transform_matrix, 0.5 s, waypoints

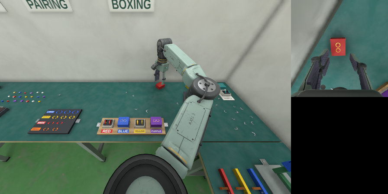R 848 -109 74, -2 1 -100, -82 -58 1, 56. Base. Head 0 45. Camera 238 0 506, 71 0 -71, 0 -100 0
matrix: 0.576 -0.817 -0.018 0.848 -0.817 -0.576 0.009 -0.109 -0.017 0.010 -1.000 0.074; gripper: 0.056
base: 0.000 0.000 0.000
head: -0.002 0.785

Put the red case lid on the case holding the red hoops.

matrix: 0.601 -0.799 -0.001 0.861 -0.799 -0.601 0.000 -0.117 -0.001 0.001 -1.000 0.064
